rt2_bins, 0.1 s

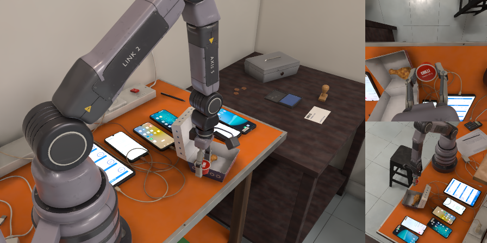R 282 186 94, 0 0 -100, -50 -86 0, 42. Camera 187 -478 684, 5 83 -56, 100 -6 0

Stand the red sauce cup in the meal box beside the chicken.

0 140 141 129 128 128 128 140
